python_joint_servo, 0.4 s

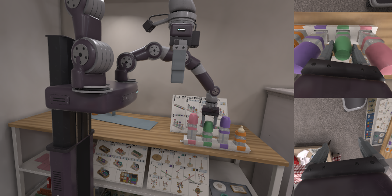R joints 12 -10 22 114 0 54 -12, 331 -248 440, 0 0 -100, 0 100 0, 94. L joints 14 64 22 51 -5 41 68, 560 323 133, 1 6 -100, -98 21 0, 56. Torso joints 865. Base. Camera 323 -682 455, -16 97 -17, 98 17 5
right.servo_j([0.215, -0.181, 0.378, 1.996, -0.001, 0.948, -0.214])
right.gripper.move(0.094)
left.servo_j([0.238, 1.123, 0.384, 0.897, -0.091, 0.712, 1.192])
left.gripper.move(0.056)
torso.move(0.865)
base.move(0.000, 0.000, 0.000)

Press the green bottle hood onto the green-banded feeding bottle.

right.servo_j([0.210, -0.175, 0.377, 1.990, -0.002, 0.951, -0.209])
left.servo_j([0.238, 1.162, 0.376, 0.871, -0.087, 0.710, 1.188])
left.gripper.move(0.041)
